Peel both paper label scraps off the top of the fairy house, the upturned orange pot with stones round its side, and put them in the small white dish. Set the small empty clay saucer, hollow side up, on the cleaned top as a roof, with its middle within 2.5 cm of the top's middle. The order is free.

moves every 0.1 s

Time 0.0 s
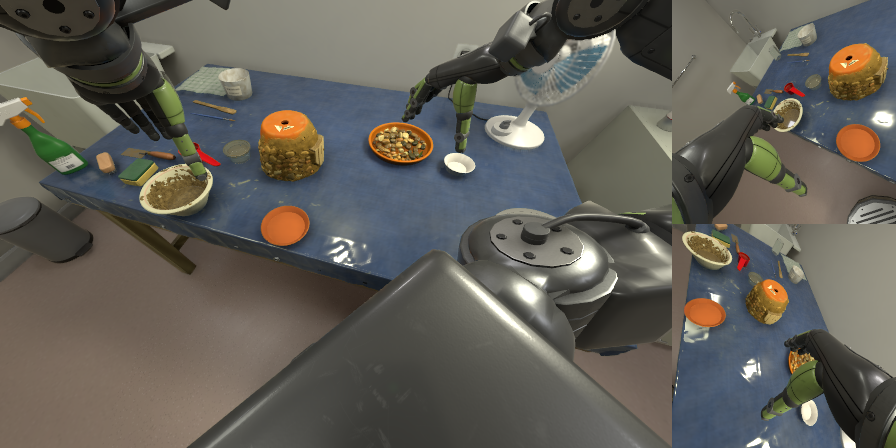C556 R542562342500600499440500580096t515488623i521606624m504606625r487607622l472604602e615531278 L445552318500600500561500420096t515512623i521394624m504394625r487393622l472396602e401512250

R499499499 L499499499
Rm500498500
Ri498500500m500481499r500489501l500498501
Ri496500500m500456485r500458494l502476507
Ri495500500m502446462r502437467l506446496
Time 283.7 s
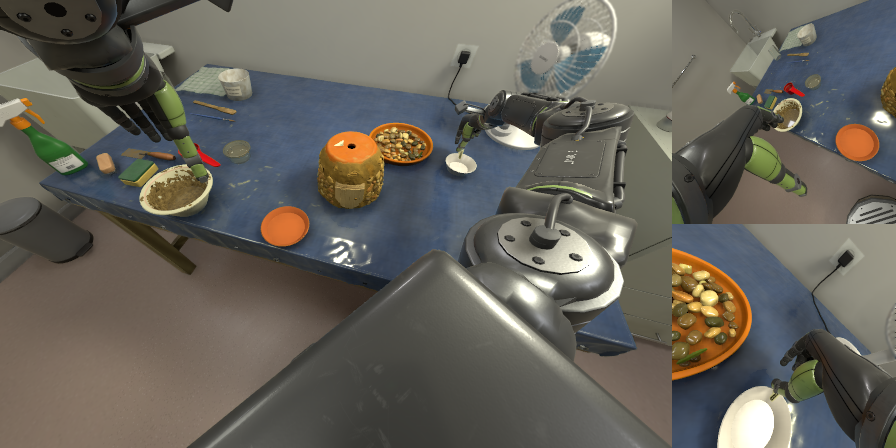C556 R605627421495600501514500599013t515527624i515566625m507544574r490540566l478539560e593555325 L446552318500600500561500420096t515512623i521394624m504394625r487393622l472396602e400512250

R496490500
R498495498
hold
hold
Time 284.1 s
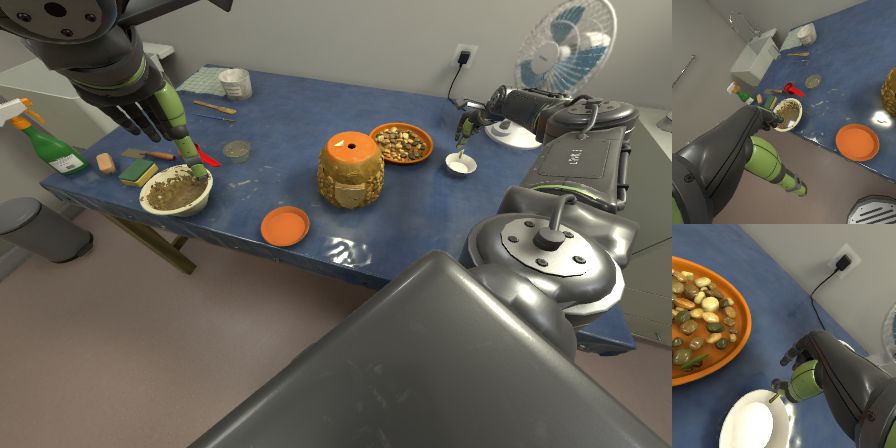C556 R604625422495600501514500599013t515527624i515566625m507544574r490540566l478539560e593555325 L446552318500600500561500420096t515512623i521394624m504394625r487393622l472396602e400512250

R499492491506500498500t500494500i500506500
R498487484513500496500t500482500i500518500
R498487479515500496500t500480500i500520500
R497491479513500497500
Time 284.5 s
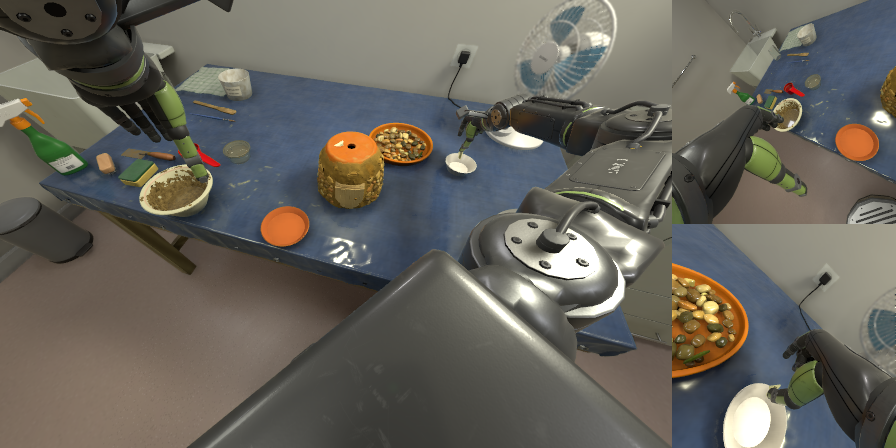C556 R604621417500598518514482597040t515510625i515585625m507544574r490540566l478539560e603551315 L446552317500600500561500420096t515512623i521394624m504394625r487393622l472396602e400512250

R497494480512500497500i500505500
R498498482511500497500
R499503483510500498500
R500505484510500498500
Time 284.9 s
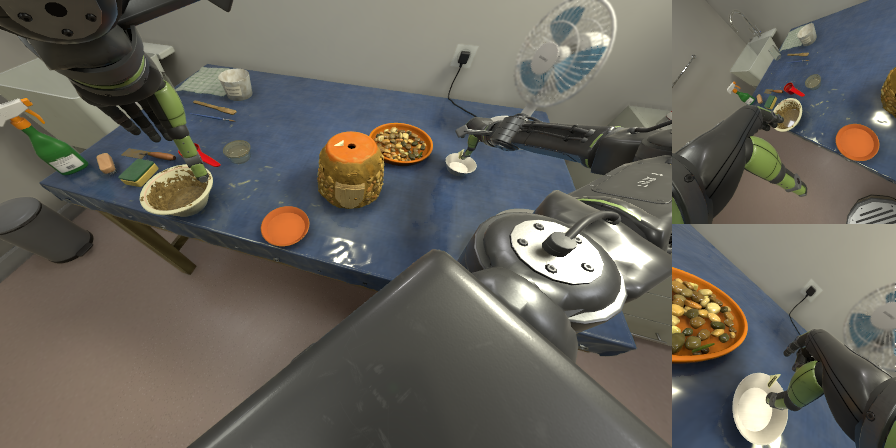C556 R604621410504594533513467593045t515506624i515587625m507544574r490540566l478539560e610551304 L446552318500600500561500420096t515512623i521394624m504394625r487393622l472396602e401512250

R500505486509500498500
hold
hold
hold
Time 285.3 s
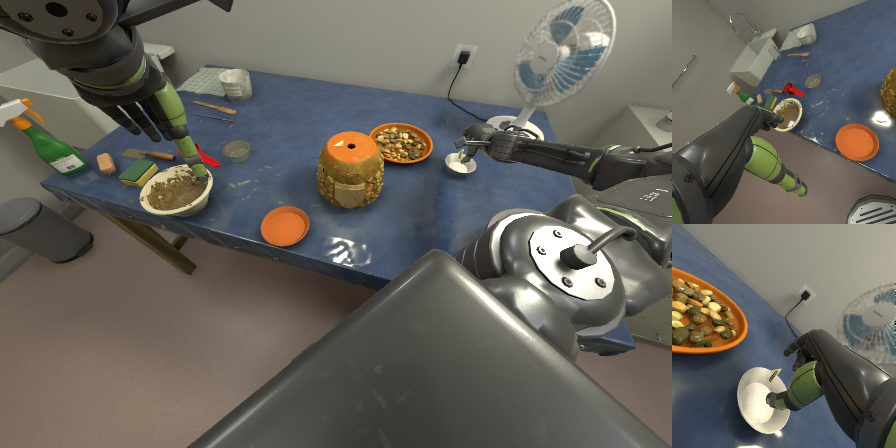C556 R604623408506592539513461591045t515506624i515587625m507544574r490540566l478539560e612555299 L446552318500600500561500420096t515512623i521394624m504394625r487393622l472396602e400512250

R499499499
hold
hold
hold
R500498499
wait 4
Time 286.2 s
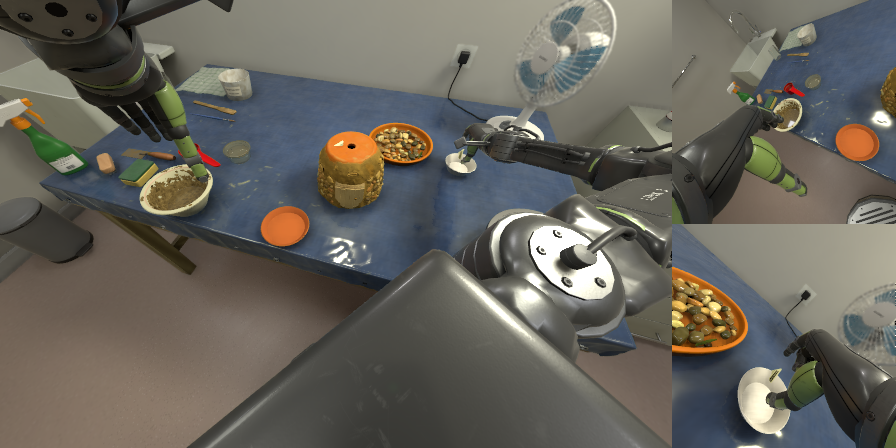C556 R604623408506592539513461591045t515506624i515587625m507544574r490540566l478539560e612555299 L446552318500600500561500420096t515512623i521394624m504394625r487393622l472396602e400512250

hold
R500499500
hold
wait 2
R505504496505504499500e501511496
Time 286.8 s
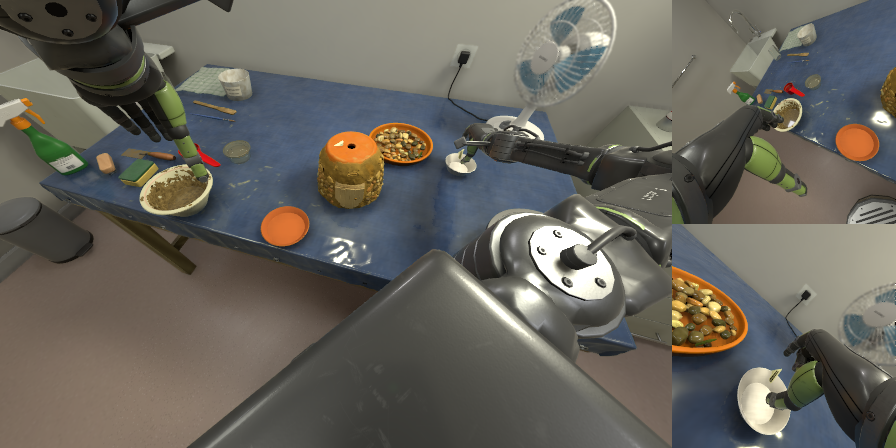C556 R604623408506592539513461591045t515506624i515587625m507544574r490540566l478539560e612555299 L446552318500600500561500420096t515512623i521394624m504394625r487393622l472396602e400512250

R508511494511508498500e502522491
R505513495512508498500
R501511497510505498500
R499508498506503499500
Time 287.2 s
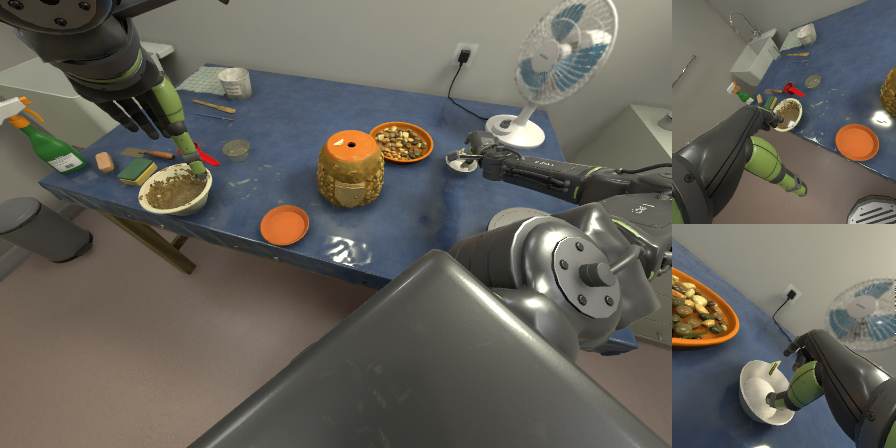C556 R607627407513585551520447582045t515506624i515587625m507544574r490540566l478539560e612563296 L446551318500600500561500420096t515512623i521394624m504394625r487393622l472396602e401512250

R499507499
R500503499501500500500
hold
hold
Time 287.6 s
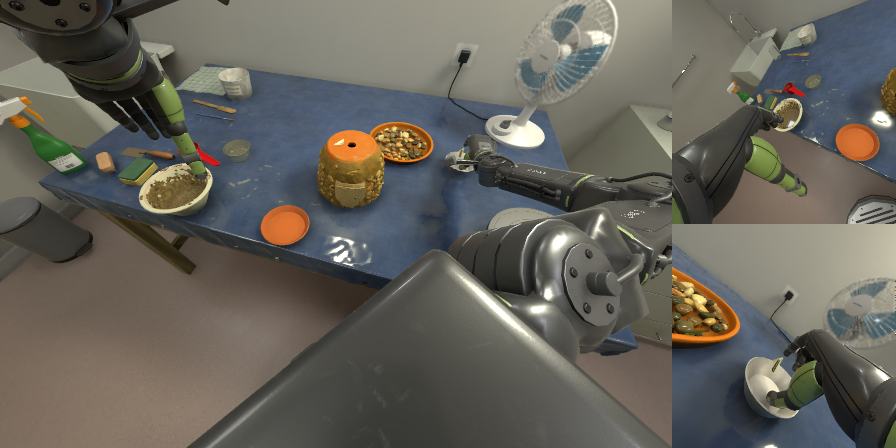C556 R607628408513584553521445581042t515509625i515587625m507544574r490540566l478539560e612566296 L446551318500600500561500420096t515512623i521394624m504394625r487393622l472396602e401512250

R500501499t500497500
Rt500496500
hold
Rt500495500
R501502499499500499500t500494500
R501503500497500500500
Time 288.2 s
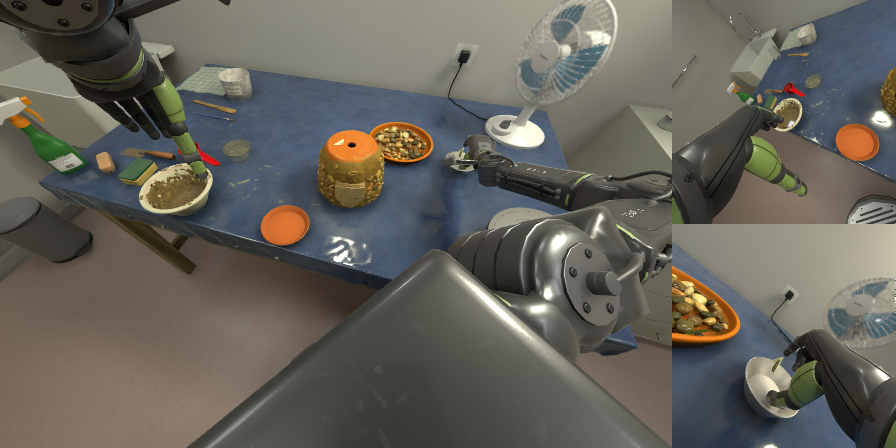C556 R607629408513584552521446581042t515509625i515587625m507544574r490540566l478539560e611566297 L446551318500600500561500420096t515512623i521394624m504394625r487393622l472396602e401512250

R501504500497500501500t500493500
R501504500497500500500t500493499
R501504499498500500500t500492499
hold
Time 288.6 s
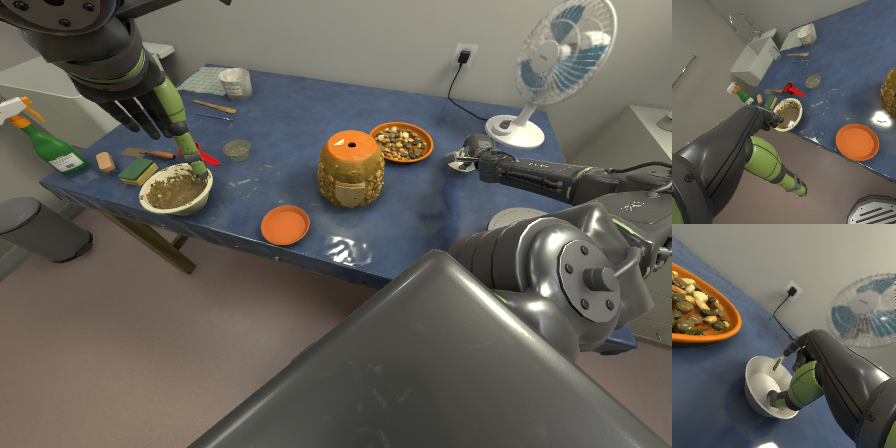C556 R607629408512586549522449583041t515509624i515587625m507544574r490540566l478539560e611563299 L446551318500600500561500420096t515512623i521394624m504394625r487393622l472396602e401512251

Rt500491500
Rt500490500
Rt500494500i500499500
R501504498499500499500t500501500i500497500
R501504498497500500500t501510500i501489500m500500498r500501498l501500498
R501504499496500500500t501518499i502481499m500500497r500500497
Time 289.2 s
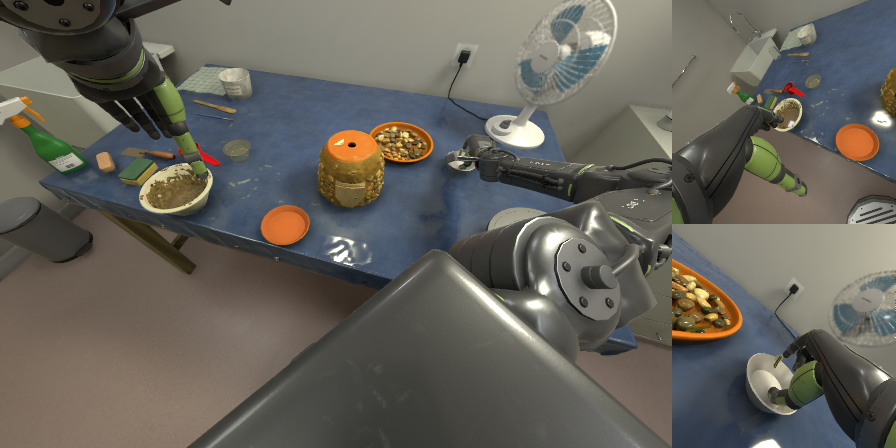C556 R607630408512588547522452585033t516516624i515583626m507544573r490540565l479539559e611562300 L446551318500600500561500420096t515512623i521394624m504394625r487393622l472396602e401512250

R500503499497500500500t499496501i500499500m500500501r500500501l501500500
R499502497498500501500t499489501i500502500l500500501
R499502497t499483501i499506500
Rt499482500i499506500
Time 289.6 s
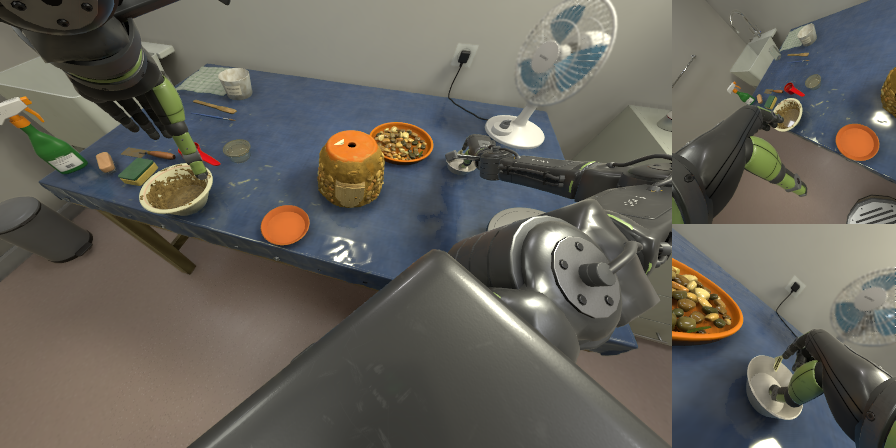C556 R607630408511588545523453585033t515515625i515583625m507544574r490540566l479539559e611561300 L446551318500600500561500420096t515512623i521394624m504394625r487393622l472396602e401512250

Rt500484499i500505500
Rt500486499i500504500
Rt500486499
hold
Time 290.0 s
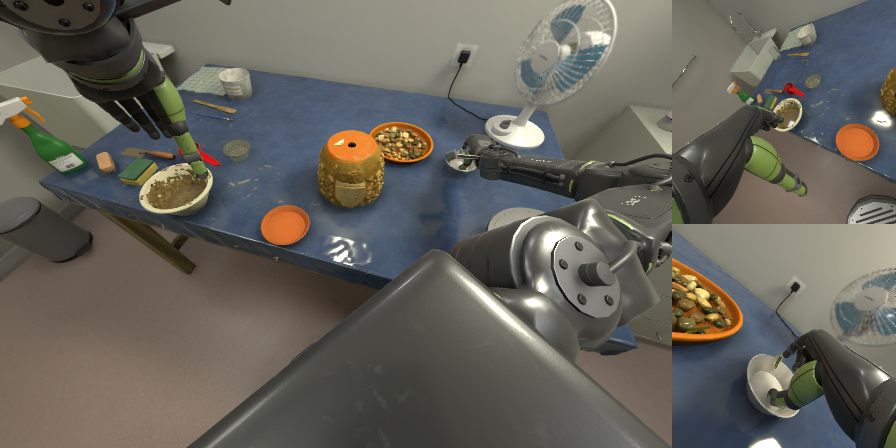C556 R607630408511589545523453585038t515511624i515584625m507544574r490540566l479539559e611561301 L446551318500600500561500420096t515512623i521394624m504394625r487393622l472396602e401512251

Rt500487500
Rt500480499i500510500
R501503499501500499500t500479498i500512499
R501503499503500498500t500478498i500511499
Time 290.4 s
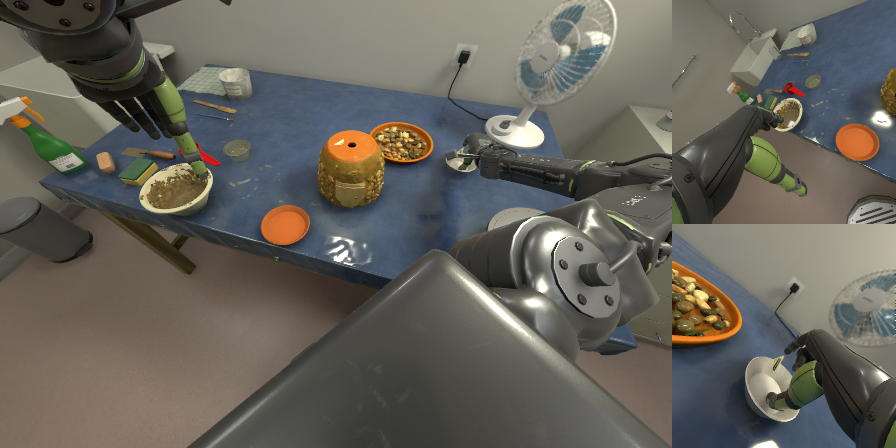C556 R607629409512588546523452585049t515505624i515594625m507544574r490540566l479539559e611561301 L446551318500600500561500420096t515512623i521394624m504394625r487393622l472396602e401512251

R501504498504500498500t500481497i500501499
R501504498503499498500i500496500
hold
R502505498501500499500t501487498i500497501
Rt502489498
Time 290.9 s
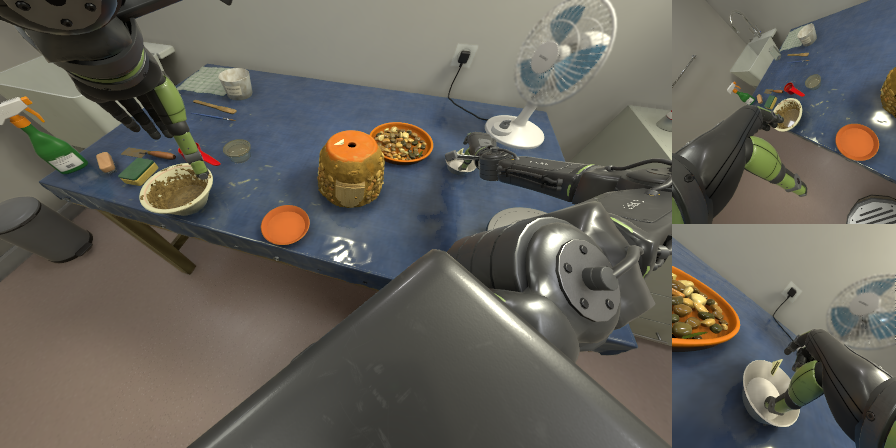C556 R607628409512586550522449583052t515500624i515590625m507544574r490540566l479539559e611563300 L446551318500600500561500420096t515512623i521394624m504394625r487393622l472396602e401512251

Rt501491498
R501506497t501492498
Rt502493498
Rt500498500
R500505498500499499500t500507502i501493500m500500499r500500499
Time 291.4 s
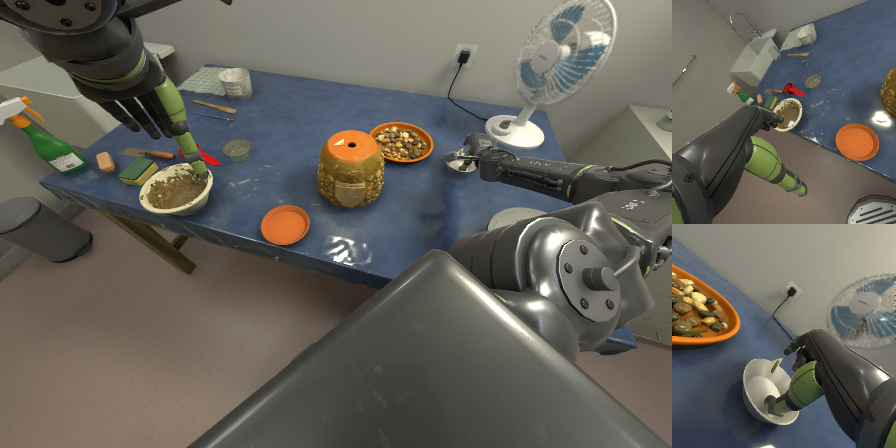C556 R607628409512586549522449583050t516502623i515590626m507544574r490540566l479539559e611563300 L446551318500600500561500420096t515512623i521394624m504394625r487393622l472396602e401512251

R500505499499499500500t500517502i501483500m500500497r500500497l501500498
R501504499498499500500t500522499i501476498l501500497
R500502499498499500500t499492500i500506500m500500501r500500501l500500501
Ri499516500l500500502
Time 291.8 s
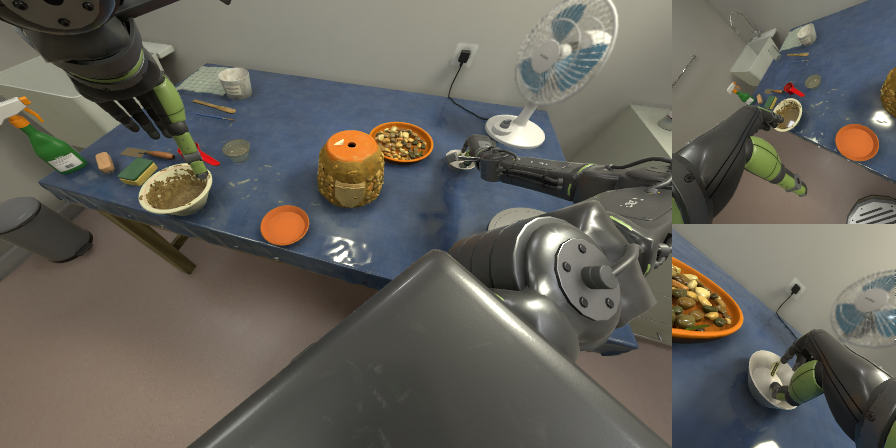C556 R607631408511588547521452585023t516520624i516573625m507544572r490540564l479539558e611562300 L446551318500600500561500420096t515512623i521394624m504394625r487393622l472396602e401512250

Rt499483500i499516500
Rt500485499
Rt500486499
R501502499t500487499
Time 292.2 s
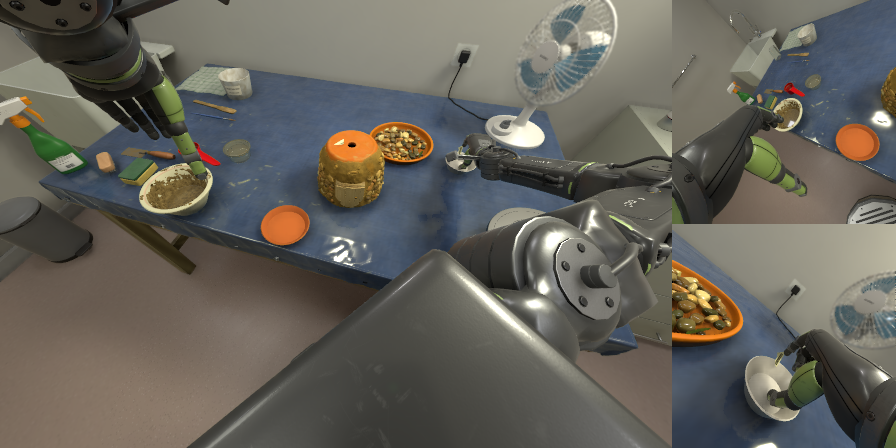C556 R607629409511588547521452585042t515510624i515589625m507544574r490540566l479539559e611562300 L446551318500600500561500420096t515512623i521394624m504394625r487393622l472396602e401512250

Rt499487500
Rt499487500
hold
Rt500486499
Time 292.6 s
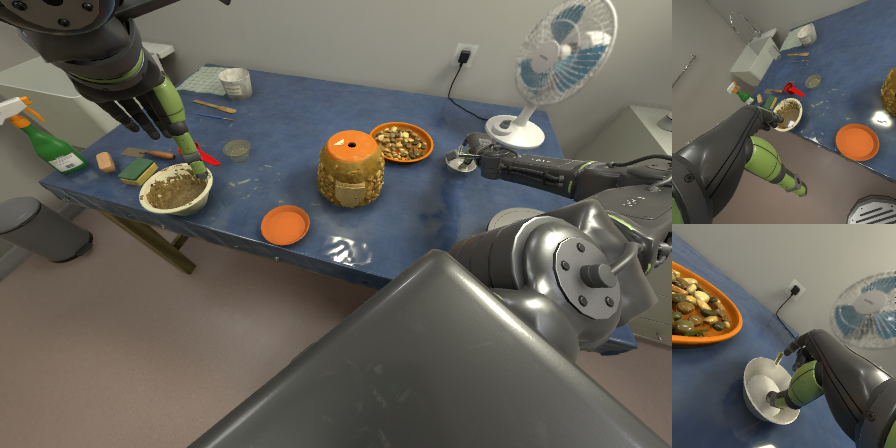C556 R607629409511588547521452585044t515508625i515589625m507544574r490540566l479539559e611561301 L446551318500600500561500420096t515512623i521394624m504394625r487393622l472396602e401512250

Rt500486498
hold
Rt500486498
hold
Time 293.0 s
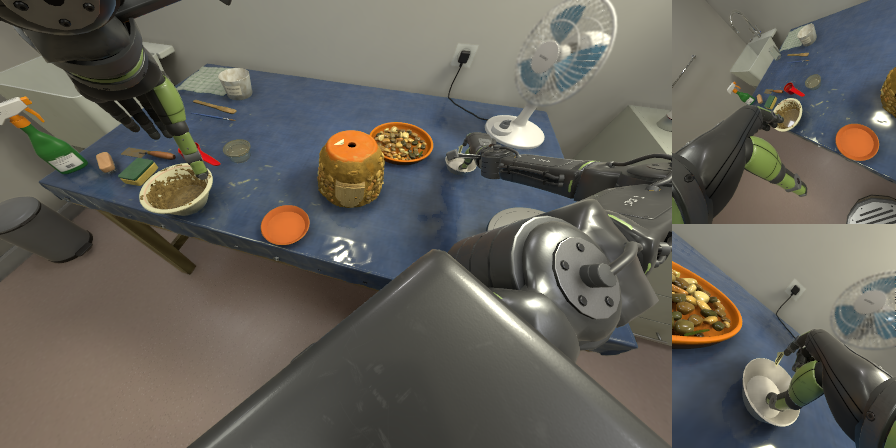C556 R607629409511588547521452585046t515506624i515589625m507544574r490540566l479539559e611561301 L446551318500600500561500420096t515512623i521394624m504394625r487393622l472396602e401512251

Rt500487498
hold
Rt501487498
Rt502488499
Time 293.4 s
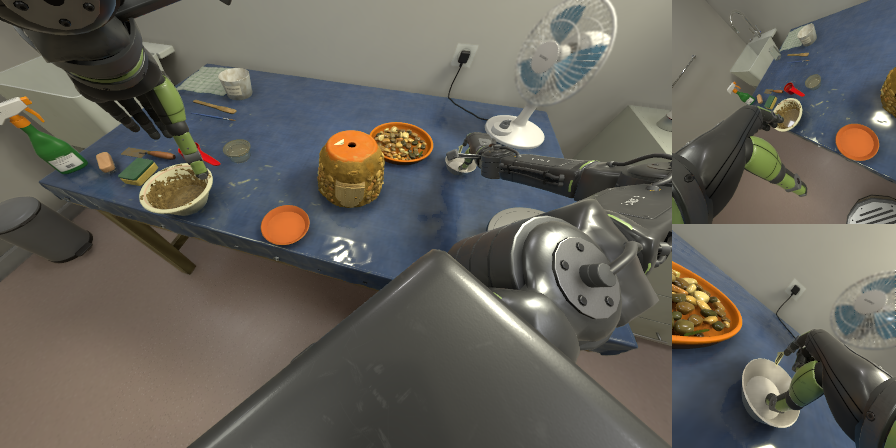C556 R607629409511588547521452585047t515504624i515589625m507544574r490540566l479539559e611561301 L446551318500600500561500420096t515512623i521394624m504394625r487393622l472396602e401512251

Rt502490499
Rt502491499
R500504497502500499500t502491498
R500503496505500498500t502492498
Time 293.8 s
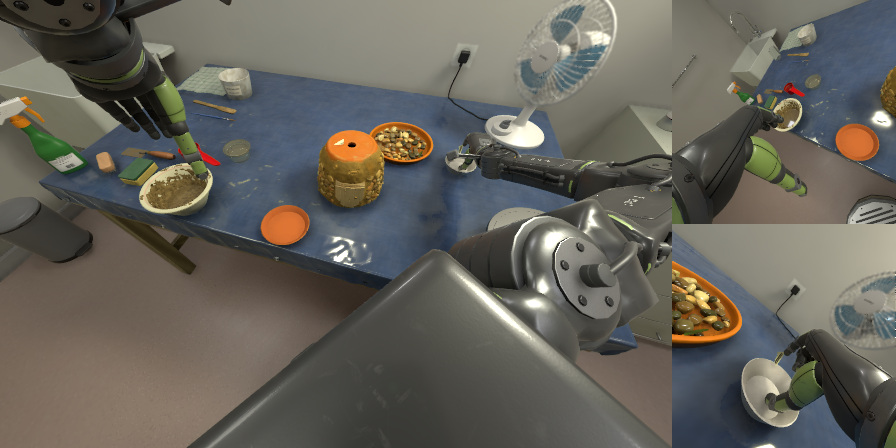C556 R607629409511587547521451585047t516505623i515589625m507544574r490540566l479539559e611562300 L446551318500600500561500420096t515512623i521394624m504394625r487393622l472396602e401512251

R500503495507500498500t502493498e501511493
R499502495507500498500t503493499e500504499
R498501497505500498500t503493499e500499500
Rt502493500
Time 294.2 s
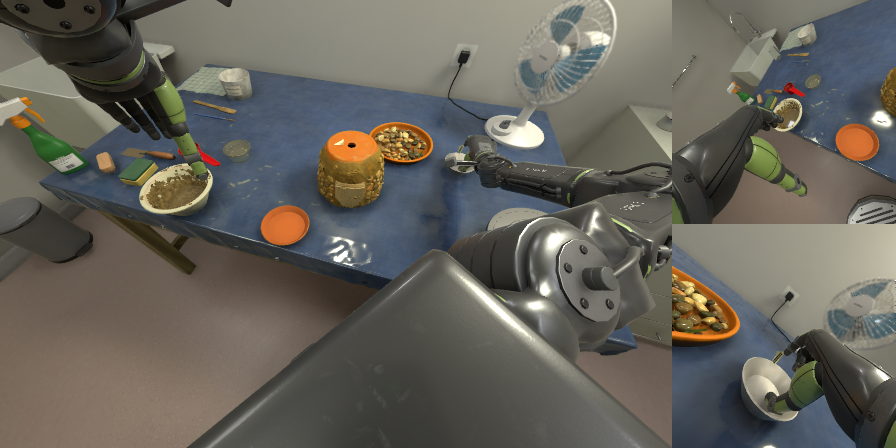C556 R607629408513583554520444581046t518505622i515589625m507544574r490540566l479539559e611563299 L446552318500600500561500420096t515512623i521394624m504394625r487393622l472396602e401512250

R499502499
Rt501494500
hold
Rt501493499
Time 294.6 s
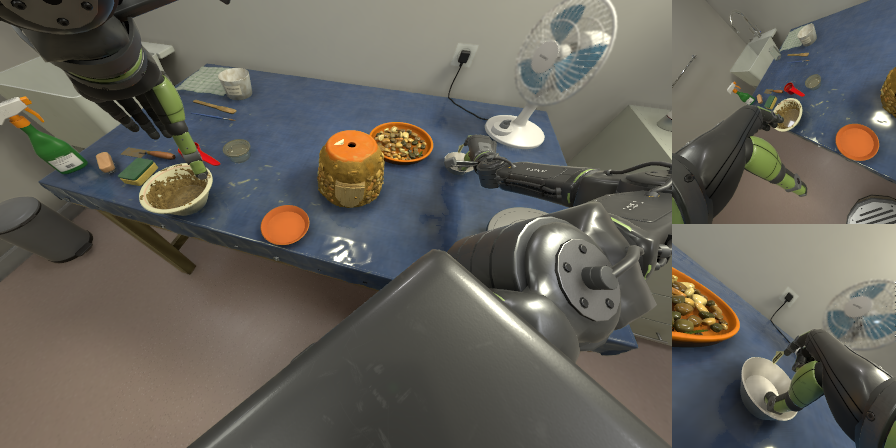C556 R607628408513583555520444580046t519505622i515589625m507544574r490540566l479539559e611563299 L446551318500600500561500420096t515512623i521394624m504394625r487393622l472396602e401512250

R500500498499499500500t497504502i500492500
R499494498494499501500t496510502i500488500
R498488497490500502500i500488500
R496485497487500503500t498508501i500488500
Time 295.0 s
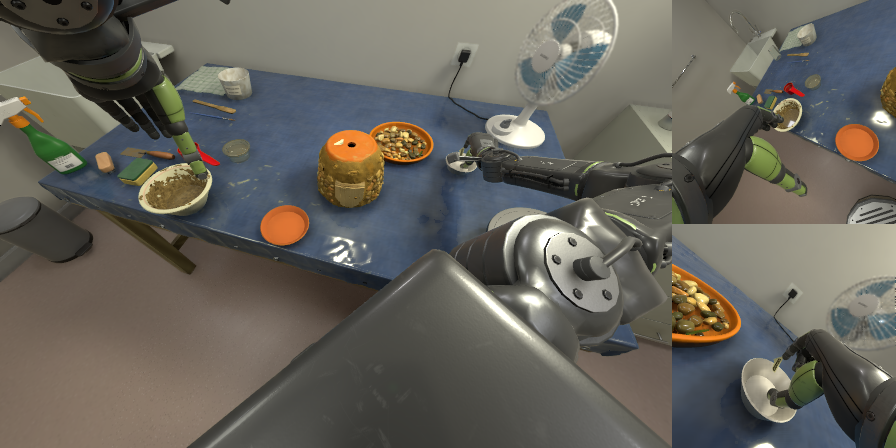C556 R606627407512587548520451585033t515513624i515578625m507544574r490540566l479539559e611558299 L446551318500600500561500420096t515512623i521394624m504394625r487393622l472396602e401512250

R497487495485500503500t500508500i500490500
R495490494484499504500t500508500i500494500
R495493494484500504500t500509500i500496500
R496495495485501504500t501504499i501491498m500500499r500500499
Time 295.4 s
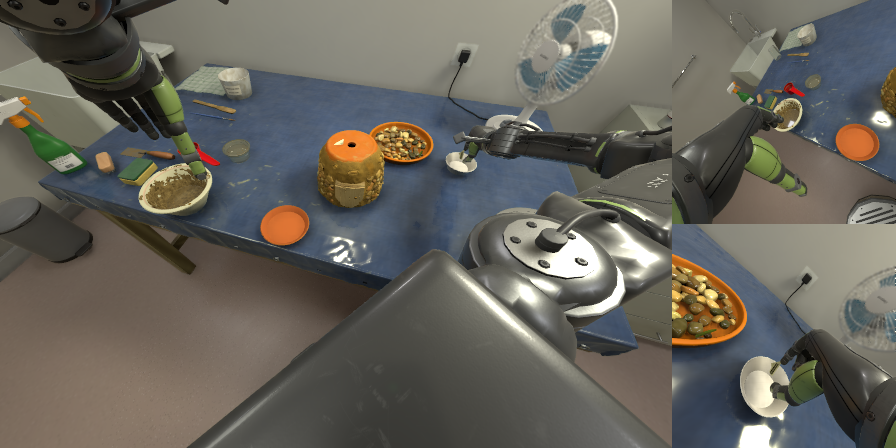C556 R605624404506596526522473594019t515523624i515568626m507544574r490540566l479539559e611548302 L446551318500600500561500420096t515512623i521394624m504394625r487393622l472396602e401512250

R496497495485500504500t500499500i500499500m499500500r501500500
R497499495486500503500t501504499i501496499r501500500
R498501495488500502500t501514497i502489497m500500498r500500498l500500498
R498502496491500502500t500500501i500502500m500500501r499500500l501500500
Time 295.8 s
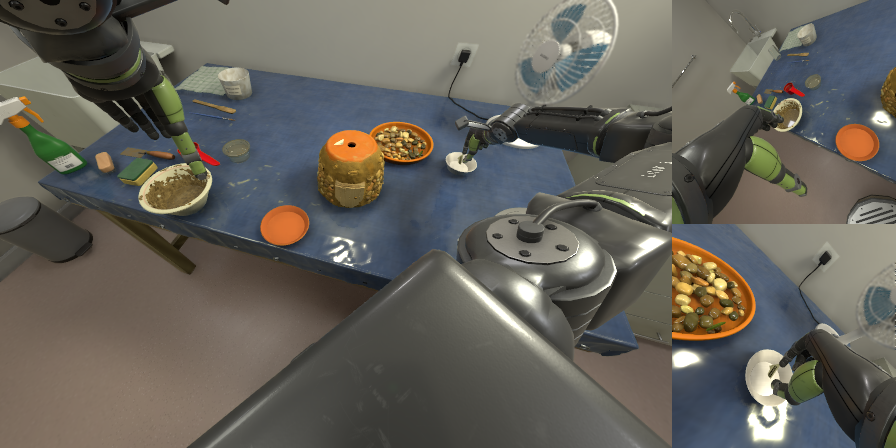C556 R603624401502600506523494597008t516529623i516561624m506544573r491540565l479539559e608545306 L446551318500600500561500420096t515512623i521394624m504394625r487393622l472396602e401512250

R499503497494500502500t499497501l500500501
R500503497497500501500i498509502
R500502497
R499501498
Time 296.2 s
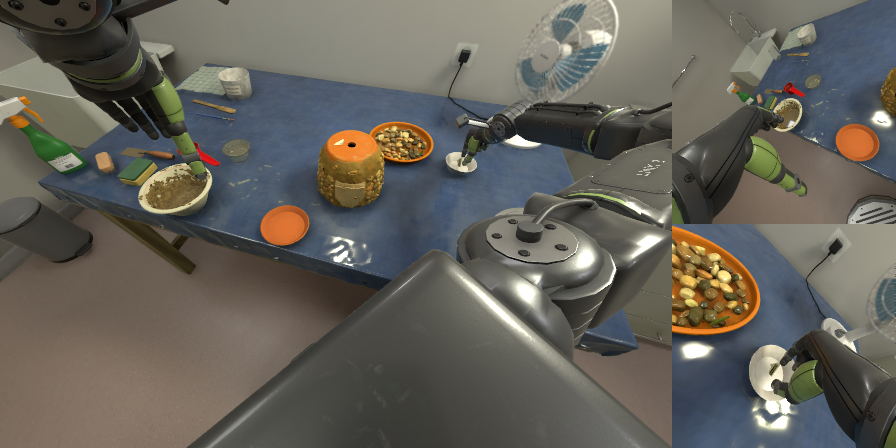C556 R603626401500600500523500597014t515526624i515567625m506544575r490540566l478539560e608546307 L446551318500600500561500420096t515512623i521394624m504394625r487393622l472396602e401512250

hold
hold
R500501500503500499500t500502500i500498500
R499504501506500499500t500505500i500495500
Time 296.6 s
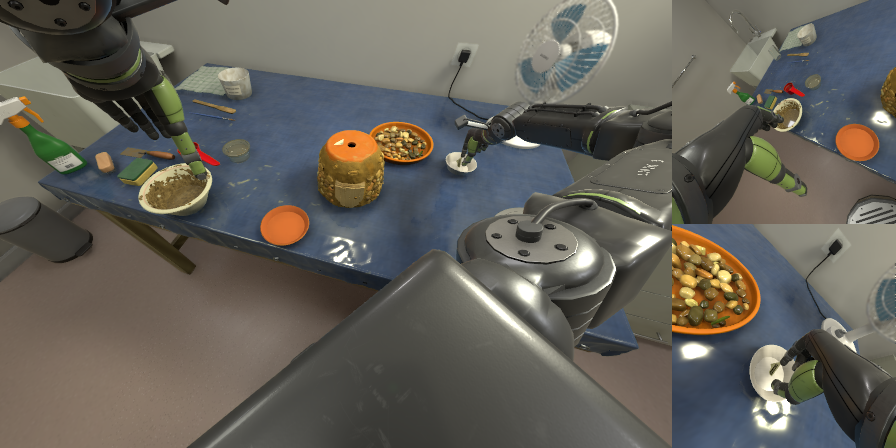C556 R603627401501600502523498597014t515526624i515567625m506544575r490540566l478539560e608546307 L446551318500600500561500420096t515512623i521394624m504394625r487393622l472396602e401512250

R499506502507500498500
R500506503507500498500t500504500i500495500
R501506503508500498500t500503500i501495500
R500506502508500498500t500503500
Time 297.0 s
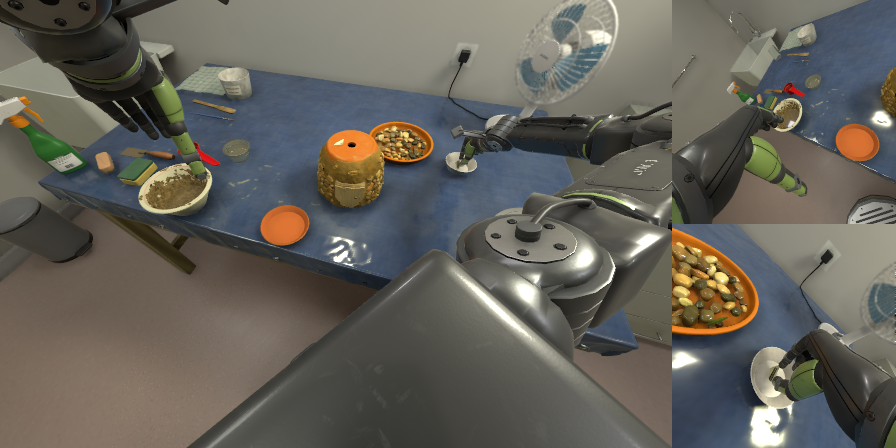C556 R604630403503599513523487596005t515532624i516560626m506544575r490540566l478539560e607547308 L446551318500600500561500420096t515512623i521394624m504394625r487393622l472396602e401512250

R499505501508500499500t500501500i500499500
R499504501507499499500t501505499i501494498m500500499l501500499
R500503500505499499500t500502500i499500500l501500500
R500501500503500499500t500504499i500495499l500500499
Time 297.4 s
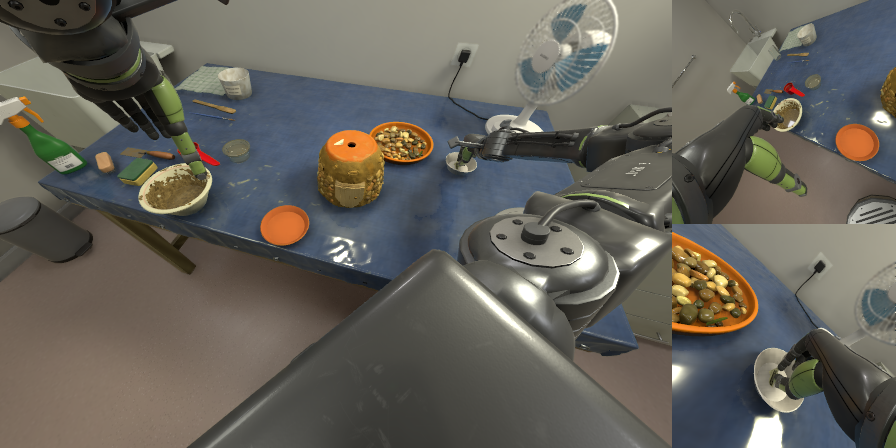C556 R603632404505597522522477595000t516536624i516556625m506544574r490540566l479539559e608548307 L446551318500600500561500420096t515512623i521394624m504394625r487393622l472396602e401512250

Rt500508497i501491497m500500497r500500497l500500498
R500499499501500500500t500499501i500502501m500499500r501500500l500500501
Ri499506502r500500501l500500501
Rm500500502
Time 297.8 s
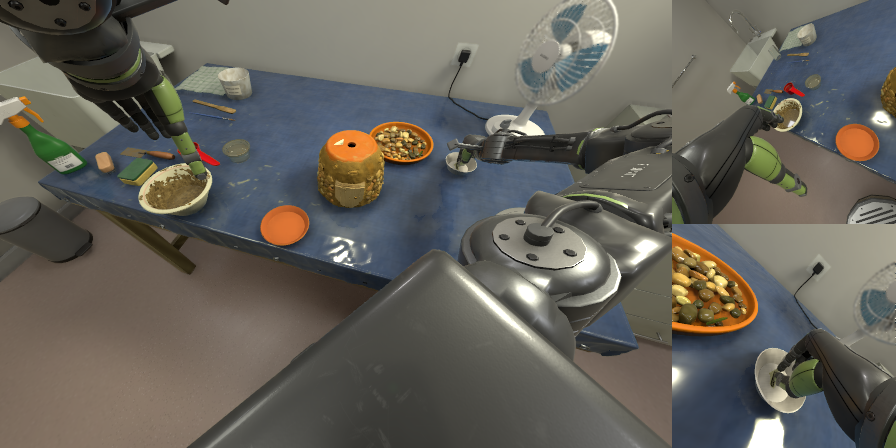C556 R603632405505597524522476595000t515536624i516556625m506543573r490540565l478539559e608549307 L446551318500600500561500420096t515512623i521394624m504394625r487393622l472396602e401512250

hold
Ri500501500
hold
hold
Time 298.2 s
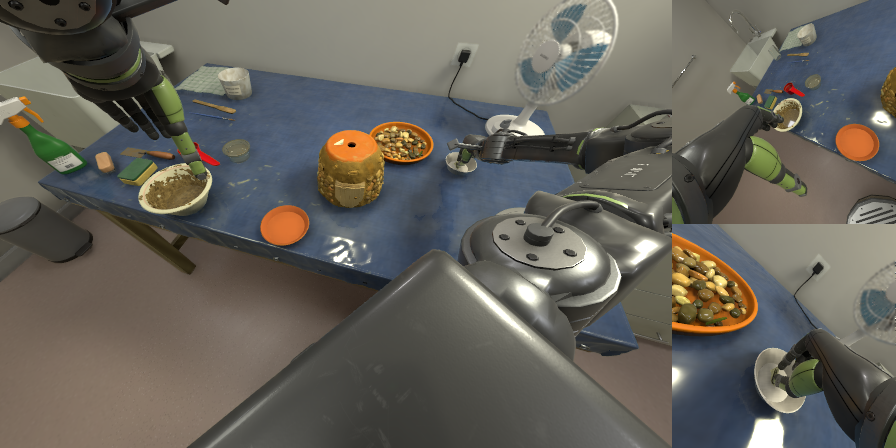C556 R604632405505597524522476595001t515535625i516558626m506544574r490540566l478539560e608549307 L446551318500600500561500420096t515512623i521394624m504394625r487393622l472396602e401512250

hold
R500499496499500500500
R500499494498500500500
R499501495
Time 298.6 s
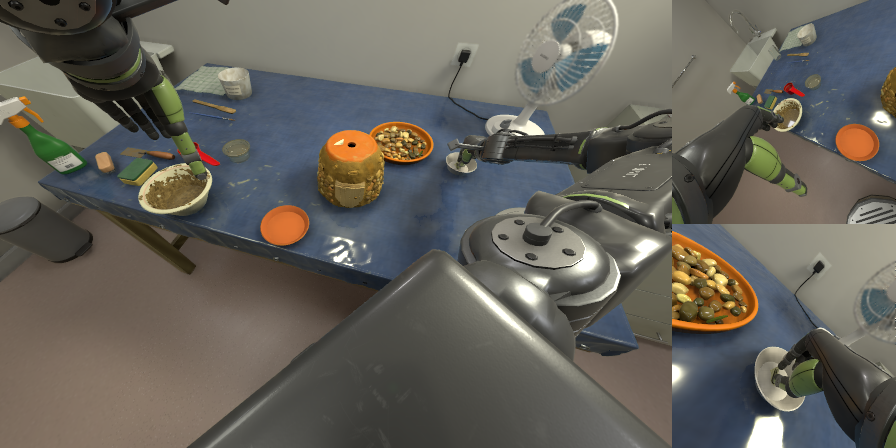C556 R604633403505597522522477595001t515535625i516559626m506544575r490540566l478539560e608548307 L446551318500600500561500420096t515512623i521394624m504394625r487393622l472396602e401512250

R499503497
R499504498
R499505499
Rt500498500i500497499
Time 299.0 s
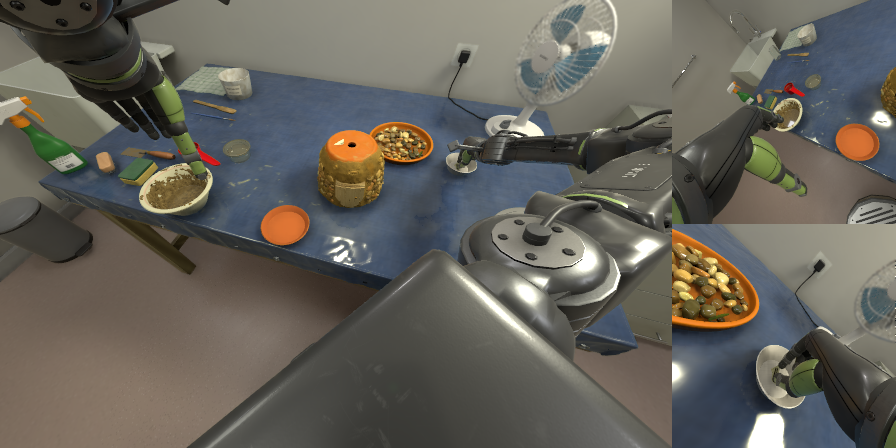C556 R604633403505597522522477595000t515537624i516561626m506544575r490540566l478539560e608548308 L446551318500600500561500420096t515512623i521394624m504394625r487393622l472396602e401512250

Rt500497501
Rt500496501i500496498
Ri501495498
Rt500490501i500499498
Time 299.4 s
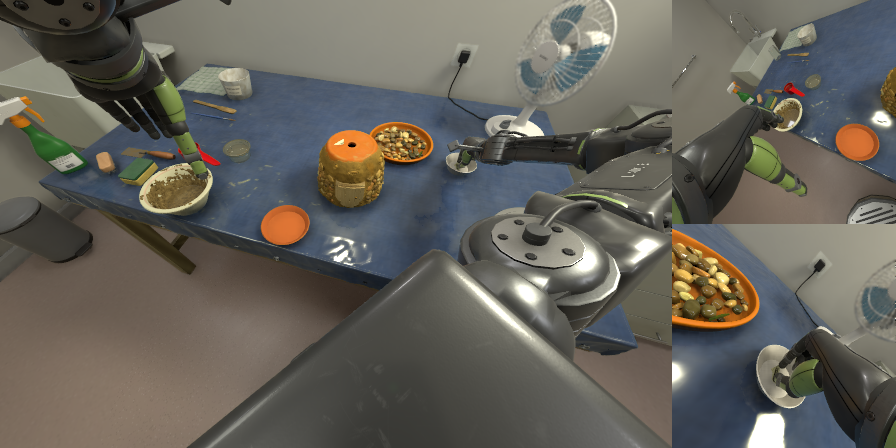C556 R604633403505597522522477595000t515537624i515562626m506544575r490540566l478539560e608548308 L446551318500600500561500420096t515512623i521394624m504394625r487393622l472396602e401512251

R500504501502500499500t500489501i500500498
R500503502504500499500t500488502
R500502502504500499500t500488502i500501500
R500502501504500499500t500489502i499502501
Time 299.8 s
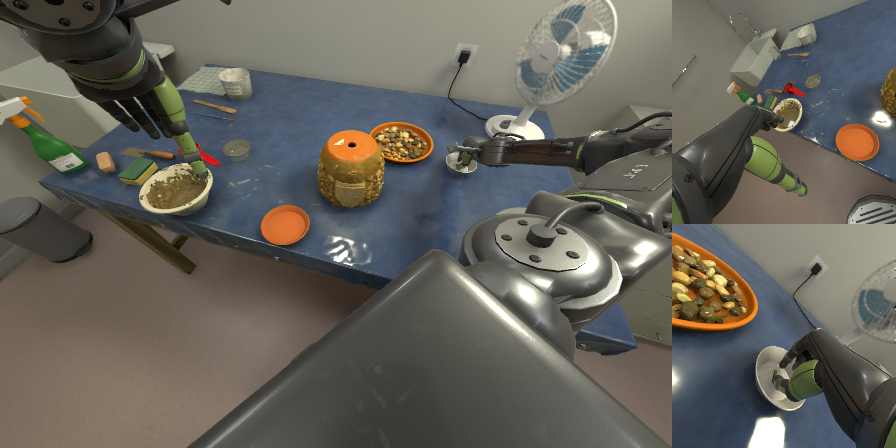C556 R604633404506596526522473594005t515533623i516561624m506544575r490540566l478539560e608549308 L446551318500600500561500420096t515512623i521394624m504394625r487393622l472396602e401512251

R500503501503500499500t500489502
R499503500
Rt500491502
hold
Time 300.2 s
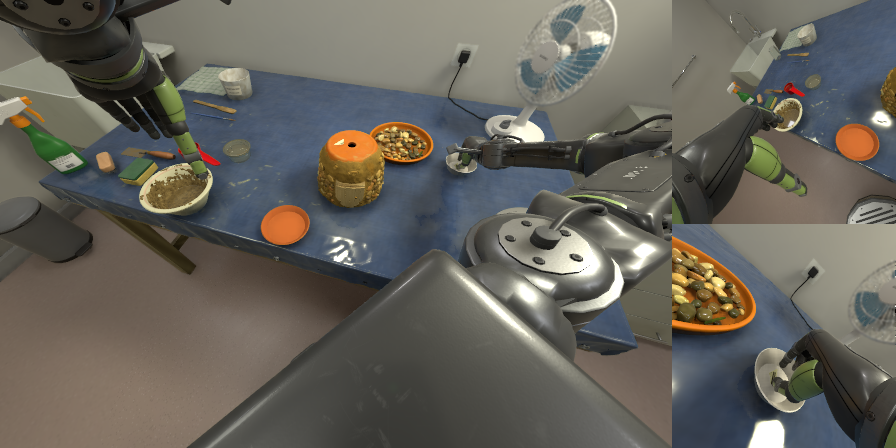C556 R604633405506596529522471593008t515530624i515562625m506544575r490540566l478539560e608550307 L446551318500600500561500420096t515512623i521394624m504394625r487393622l472396602e401512251

hold
R499499499499500500500t500492503
R499494499498500500500
R500486499496500500500
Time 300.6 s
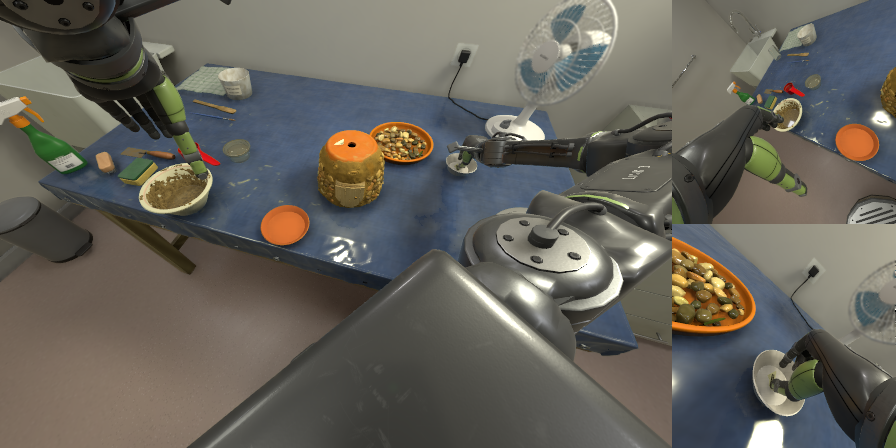C556 R604632404506596527522472594013t515525626i515562625m506544575r490540566l478539560e608549307 L446551318500600500561500420096t515512623i521394624m504394625r487393622l472396602e401512250

R498477498494499501500t500497500
R493468496493496502500t500505499
R488464495492492502500t500507498e500477496
R489473496493493501500t500506498
